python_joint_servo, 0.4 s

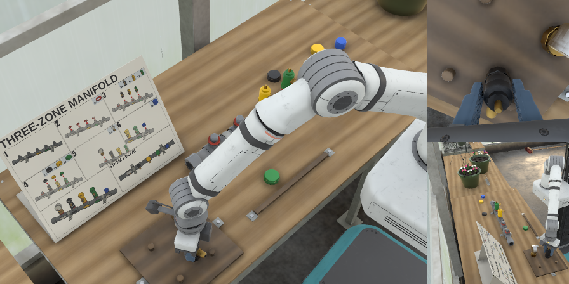R joints -58 58 81 0 41 29, 391 533 48, -1 0 -100, 48 -88 0, 36. Torso joints 590. Base. Camera -48 947 1228, 41 -46 -79, -75 -67 0
arm.servo_j([-1.015, 1.012, 1.420, 0.004, 0.715, 0.510])
arm.gripper.move(0.036)
torso.move(0.590)
base.move(0.000, 0.000, 0.000)

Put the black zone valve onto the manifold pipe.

arm.servo_j([-1.014, 1.000, 1.425, 0.004, 0.723, 0.509])
arm.gripper.move(0.020)
